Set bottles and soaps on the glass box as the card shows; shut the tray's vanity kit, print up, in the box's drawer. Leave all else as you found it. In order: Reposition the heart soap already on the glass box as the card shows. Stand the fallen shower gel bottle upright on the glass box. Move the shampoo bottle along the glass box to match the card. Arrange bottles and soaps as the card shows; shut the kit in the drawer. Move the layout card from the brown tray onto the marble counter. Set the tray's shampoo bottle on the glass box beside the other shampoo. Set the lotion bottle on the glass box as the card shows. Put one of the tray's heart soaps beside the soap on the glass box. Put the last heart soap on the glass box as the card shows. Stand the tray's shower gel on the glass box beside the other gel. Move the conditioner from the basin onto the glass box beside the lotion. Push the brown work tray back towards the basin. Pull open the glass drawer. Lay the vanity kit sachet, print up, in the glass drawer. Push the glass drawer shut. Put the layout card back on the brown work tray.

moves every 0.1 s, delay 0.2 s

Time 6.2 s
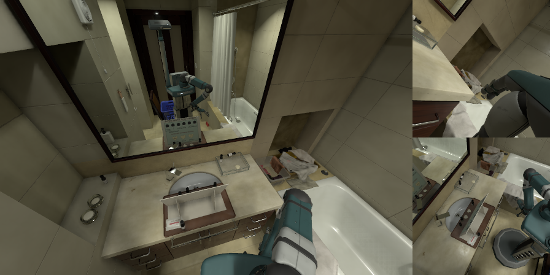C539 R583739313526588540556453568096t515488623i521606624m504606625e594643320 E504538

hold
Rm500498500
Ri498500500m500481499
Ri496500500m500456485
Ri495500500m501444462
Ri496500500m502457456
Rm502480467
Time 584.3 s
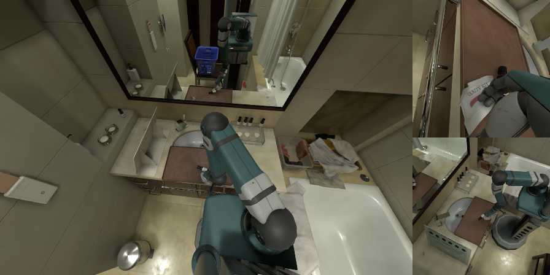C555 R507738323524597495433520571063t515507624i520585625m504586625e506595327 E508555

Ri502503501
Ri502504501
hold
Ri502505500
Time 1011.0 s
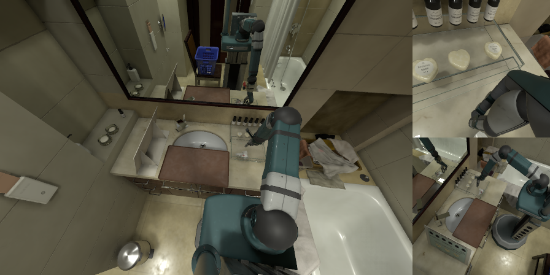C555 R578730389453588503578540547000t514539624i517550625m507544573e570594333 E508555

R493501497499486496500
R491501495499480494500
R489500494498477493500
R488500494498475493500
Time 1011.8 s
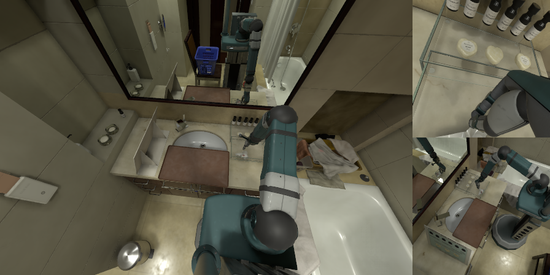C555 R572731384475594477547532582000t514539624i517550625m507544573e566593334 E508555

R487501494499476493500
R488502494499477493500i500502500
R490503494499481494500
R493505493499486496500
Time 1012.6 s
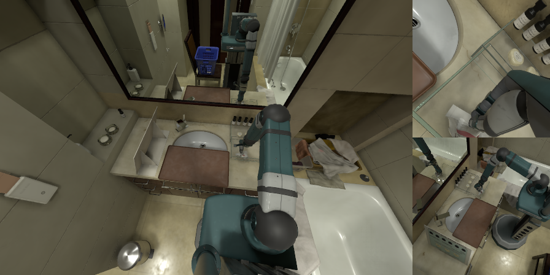C555 R566735378502595469506531595000t514539624i518550625m507544573e561594335 E508555

R499507495
Rt501509497i501497498m500500499
Rt502515495i502490496m500500497
Rt502520494i502486494
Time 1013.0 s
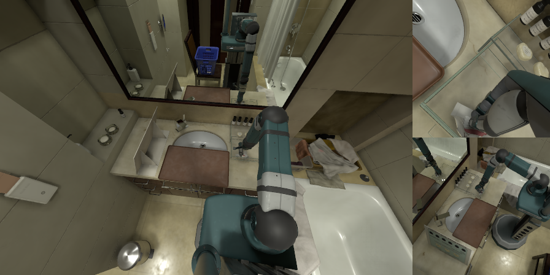C555 R565738376502595469506531595000t515539624i518550625m507544572e561596336 E508555

Ri501487494m500500497
R500501500m500500497
R500502500t504518494m500500497
R500503500m500500497
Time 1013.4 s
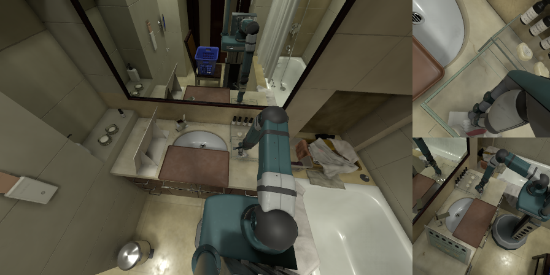C555 R565738376502595469506531595000t512547623i523542623m507544569e561596336 E508555

R500503500m500500497
Rm500500497
Rt505514496i497493497m500500497
Rm500501498
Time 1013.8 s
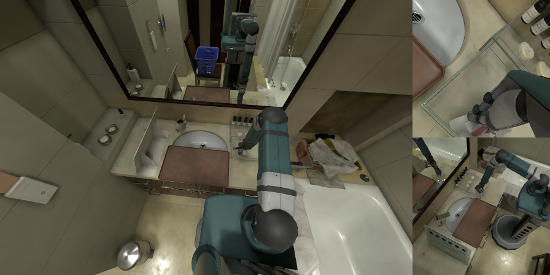C555 R565739376502595469506531595000t512548623i523542623m507544565e561597336 E508555

Rt505514495i498492496m500501498
Rt508516494i502489494
Rt509516495
R500501502503500499500
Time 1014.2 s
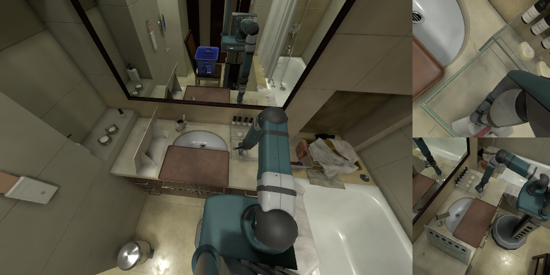C555 R565739376502595469506531595000t507548623i518543623m506546564e561597336 E508555

R501502504506500499500i502490495
R501503506509500498500
R501504508511500498500
R500504509511500498500
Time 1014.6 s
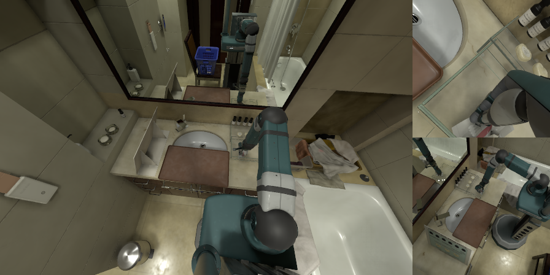C555 R566739378504597476507523597000t507547624i518542622m506547564e561597336 E508555

R500503509510500498500
R500503510509500498500
R500503510509500499500
R500503509508500499500
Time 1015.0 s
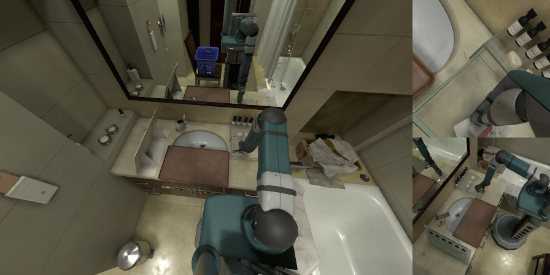C555 R566739382506599491507509599000t507547624i518542622m506547564e561599337 E508555

R500503509506500499500
R499503506
R499503503
hold
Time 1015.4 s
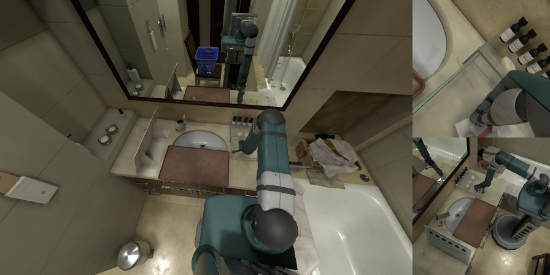C555 R567739386508600499507500600000t507547624i518542622m506547564e561601337 E508555

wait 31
Rm500499499
R501503499498500500500t509509497i501497498m500498502
R502503497496499499500t508497500i499508502m500497507
R501502498496494496500t507487502i497514503m500498506
R500502499497488493500t508487501i497515503
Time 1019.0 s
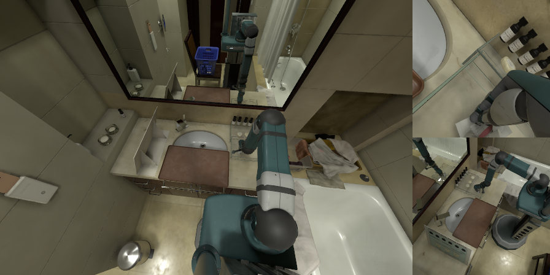C555 R567739385508600497506503600000t508549623i519544622m506545565e561600337 E508555

R499502500498485491500t508488502i497517504m500500502
R499501500499485490500t507489502i497515504m500499505
R500501499500485490500i498513504
R500503498501485490500t505493501i498514503m500500502
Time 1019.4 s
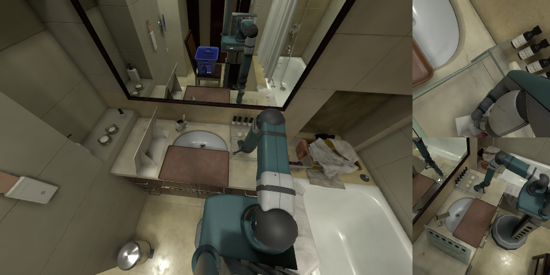C555 R567739385521598496488506599000t511539623i517550623m506544571e560600337 E508555

R500504497502486490500t503492502i498514503m500500501
R501504496503488490500t501488502i497518503
R501503495503489491500t500486502i497520503
R501504495502490492500t500481502i497523503
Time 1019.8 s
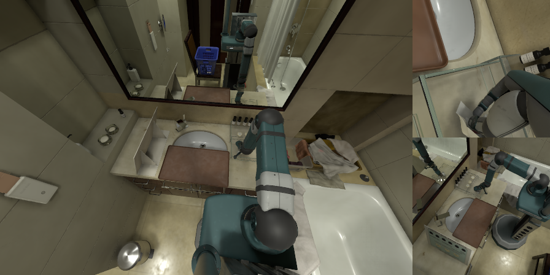C555 R568739384535594505469506595000t517539623i517555623m506544574e559600337 E508555

R502504496502492493500t499485501i497521502
R502504497502494494500t499484501i498521501
R502504497503496496500t500484501i499520501
R502504497503497497500t500495500i500515500
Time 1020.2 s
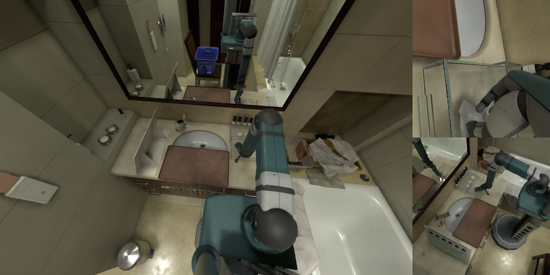C555 R568739383544589513459507591019t516523624i514571625m506544575e559601337 E508555

R502504497t500503500i501508500
R502503497500499499500t500507500i502502500
R502502497500500499500t500511499i502491500m500500498
R502502497501500499500t500512498i503486499m500500497
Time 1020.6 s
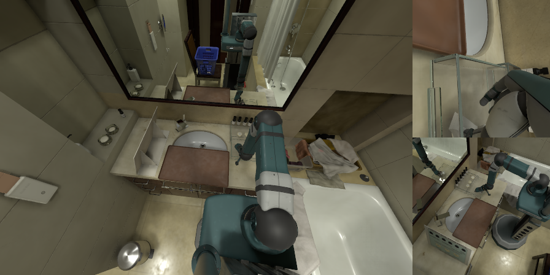C555 R569739382546587518456505590028t516520624i513582625m506544575e559602337 E508555

R502503497t501514497i503481498m500500497
R502503497500500500500i503485498m500500497
Rt499488501i500503501m500500502
R502502498i500508502m500500502
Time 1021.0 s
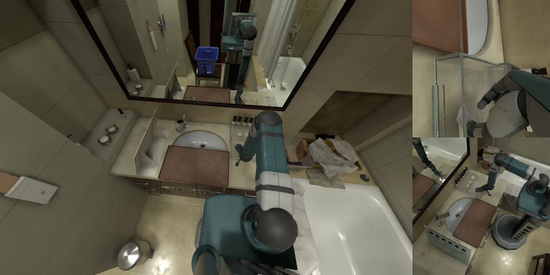C555 R569739381547586520456503590005t516534622i516567624m506543571e559603337 E508555

Rt499486502i499511502
R501502500500500500500t500494501i500511502m500500502
Ri500510502
R501503500i500508501
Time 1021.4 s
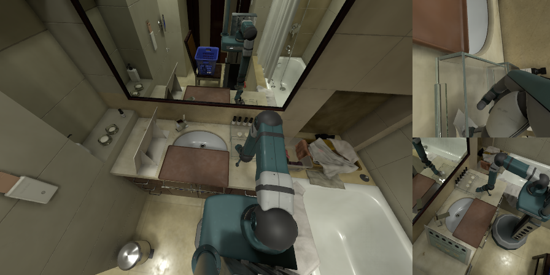C555 R569739381547586520456503590023t515520624i515572625m506543573e559603337 E508555

hold
hold
hold
hold
Ri501504500
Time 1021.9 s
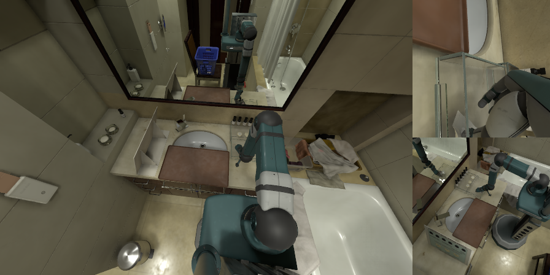C555 R569739381547586520456503590025t515519624i515576626m506543574e559603338 E508555

Ri501503500
Ri502503501
Ri502502501
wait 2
Ri502502500
R501504499501500500500i502501500
R501504498504500499500
R501504497506500499500
R501503498505501500500t501501500i501499500
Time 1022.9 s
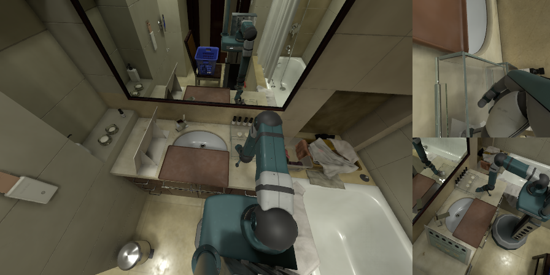C555 R569739380547585524456499590025t514519624i516576625m506543574e559604338 E508555

R501502500505503502500t502506499i500493499m500500499
R502501502505504504500t503511498i500488498m500500497
R502501503505505505500t503514498i500486498
R501501504505506507500t503496501i499504501m500500501
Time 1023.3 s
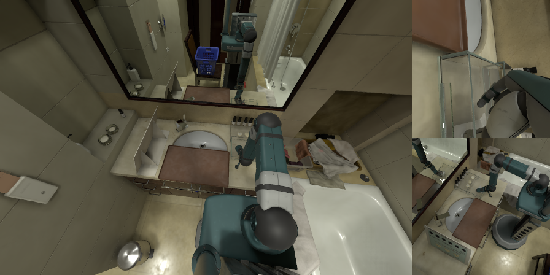C555 R570739380546584528460491591015t513525623i516568624m506543573e560606338 E508555

R502501505505508508500t503490502
R503501505505509510500t503486502
R504502505504509511500t503486502
R504503505503509511500t504487502
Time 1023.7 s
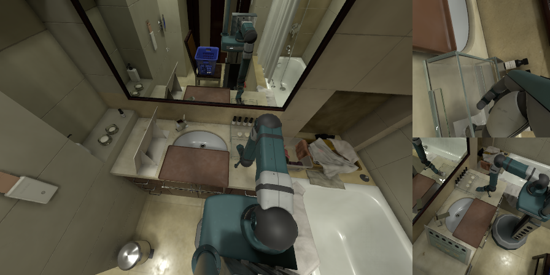C555 R571738382540587529470482594018t514525623i515574626m506543574e561608338 E508555

R503503505503510511500t504488502
R503503505504510512500t504489502
R503503504504510512500
R503503504503509511500t505493501
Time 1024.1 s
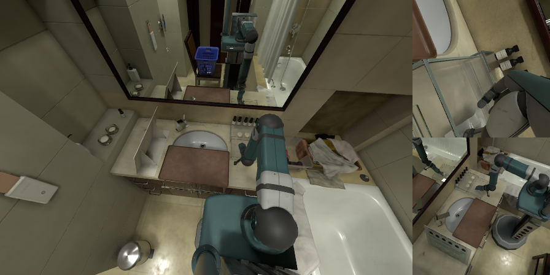C555 R572738384530591528487474596026t513517625i515574626m506543574e563608337 E508555

R503503505503509511500t506495500
R503504505503509511500t507497500
R503504504503509511500t508500500
R503504504503508510500t509502500
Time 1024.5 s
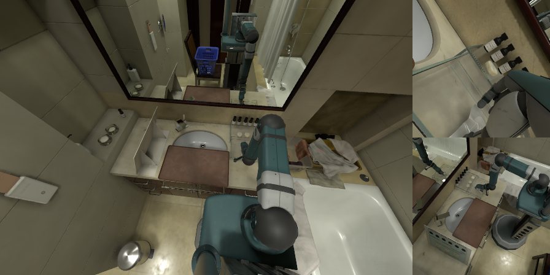C555 R573737386518594528505470595031t512512625i515574626m506543574e564608337 E508555

R503504503502507508500t509503500
R503504502502506506500t508504500
R502504502502504504500t506504500
hold
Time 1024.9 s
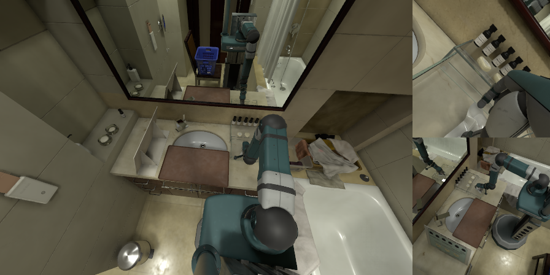C555 R574737387511595528517470594027t517517624i515574626m506543574e565607337 E508555

R500504501t504502501
Rt503500501
Rt502499501
Rt500497501
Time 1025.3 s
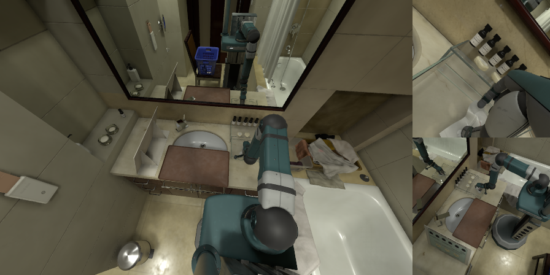C555 R574737387510595529518470594021t519522624i515574626m506543574e566607337 E508555

Rt499496501
Rt498495501
hold
Rt497494501
hold
Rt496493501
hold
Rt495492500
Rt494492500
Rt494491500
Rt494491500
Rt494491500
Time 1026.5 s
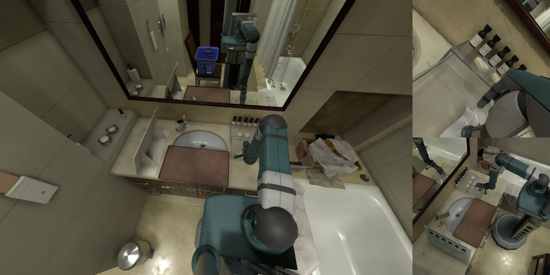C555 R574737387510595529518470594022t517521624i515574626m506543574e566607337 E508555

Rt494491500
hold
hold
Rt495491501
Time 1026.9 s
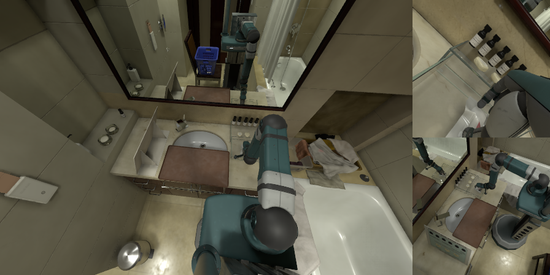C555 R574737387510595529518469593023t515520624i515574626m506543574e566607337 E508555

hold
Rt496491501
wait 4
Rt498491501
hold
Rt499491501
hold
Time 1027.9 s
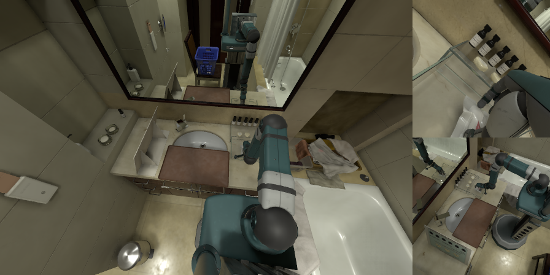C555 R574736387510595529518470594024t513519625i515574626m506543574e566607337 E508555

hold
Rt500491501
hold
Rt501492500
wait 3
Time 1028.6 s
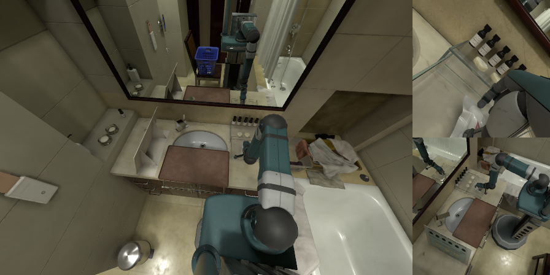C555 R574737387510595529518470594024t514519624i515574626m506543574e566607337 E508555

Rt502492501
hold
hold
hold
Rt503492501
hold
hold
hold
Rt504492501
hold
hold
hold
Rt505493501
hold
hold
hold
hold
Rt506493501
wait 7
Rt504494501
R500506500500501501500
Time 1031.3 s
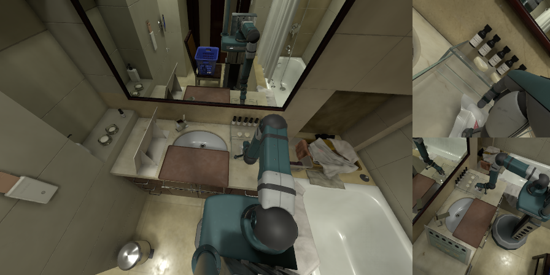C555 R574737387510595529518470594025t516519624i515574626m506543574e565607337 E508555

R500505501499502503500t503494501
R501505502497504505500
R502505502495505507500
R503505502493506508500t503495501
R503505501493505507500
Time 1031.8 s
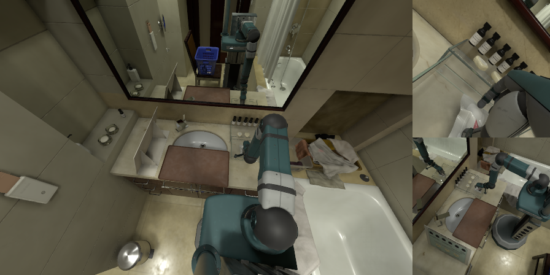C555 R574737387506597525522474594025t516519625i515574626m506543574e566605337 E508555

R503505501492504506500t502496501
R502505501492504505500
R502505501492503504500t501496500
R501505500492501503500
